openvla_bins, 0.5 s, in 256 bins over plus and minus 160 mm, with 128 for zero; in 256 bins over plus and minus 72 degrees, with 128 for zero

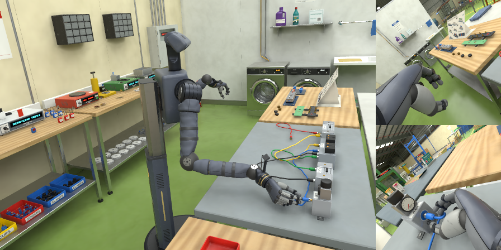R 458 301 1239, 93 31 -19, -30 34 -89, 23, tips 15 28 124, 24 66 125, 6 66 126, -10 40 67, -22 39 59. L 276 -222 2203, 35 79 50, -64 60 -49, 33, tips 15 -23 124, 23 -71 125, 6 -70 126, -10 -40 66, -21 -39 59. Base. Camera 778, -8 -94 -33

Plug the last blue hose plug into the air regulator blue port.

130 130 127 127 127 128 17 128 134 128 128 121 128 128 120 128 128 128 128 128 128 128 128 128 128 128 128 128 86 128 128 128 128 128 128 128 128 128 128 128 128 128 128 128 128 128 128
